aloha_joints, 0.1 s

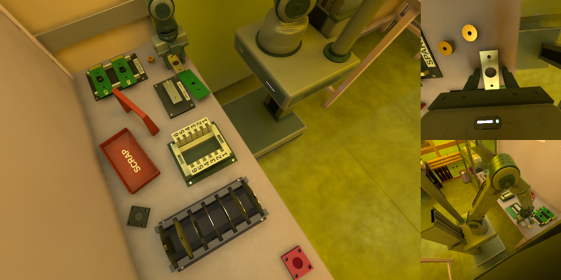R joints 28 26 10 129 -10 26 -101, 420 -125 862, 0 0 -100, -100 -1 0, 50. Torso joints 507. Base. Camera 546 428 1440, -15 -35 -93, -88 47 -4
[0.485, 0.447, 0.172, 2.255, -0.171, 0.452, -1.758, 0.45, 0.507, 0.000, 0.000, 0.000]

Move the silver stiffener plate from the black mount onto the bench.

[0.491, 0.414, 0.182, 2.252, -0.161, 0.487, -1.761, 0.45, 0.507, 0.000, 0.000, 0.000]
